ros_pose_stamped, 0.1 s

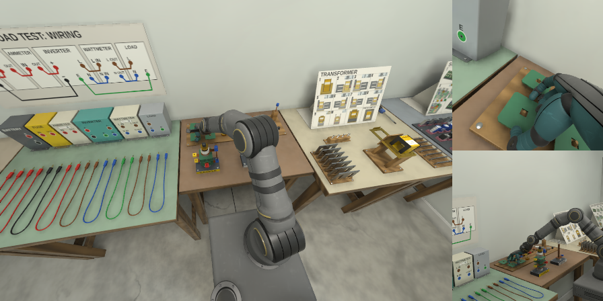R 597 213 15, 1 39 -92, 100 -2 0, 31, tips 13 9 94, 13 69 95, 5 37 57. Base. Head -10 52. Camera 14 146 614, 61 -11 -79, -17 -99 0
pose: {position: {x: 0.5970, y: 0.2135, z: 0.0146}, orientation: {x: -0.699, y: -0.687, z: -0.143, w: 0.138}}
gripper: {position: 0.0314}
thumb: {thumb_x: 0.0132, thumb_y: 0.0091, thumb_z: 0.0941}
index: {index_x: 0.0133, index_y: 0.0693, index_z: 0.0945}
middle: {middle_x: 0.0053, middle_y: 0.0368, middle_z: 0.0570}
base: {forward: 0.0000, left: 0.0000, turn_left: 0.000}
head: {pan: -0.173, tilt: 0.909}

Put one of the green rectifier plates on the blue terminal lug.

pose: {position: {x: 0.5963, y: 0.2140, z: 0.0136}, orientation: {x: -0.699, y: -0.687, z: -0.143, w: 0.139}}
gripper: {position: 0.0161}
thumb: {thumb_x: 0.0131, thumb_y: 0.0130, thumb_z: 0.0938}
index: {index_x: 0.0137, index_y: 0.0655, index_z: 0.0946}
middle: {middle_x: 0.0053, middle_y: 0.0368, middle_z: 0.0540}
base: {forward: -0.0002, left: 0.0000, turn_left: 0.000}
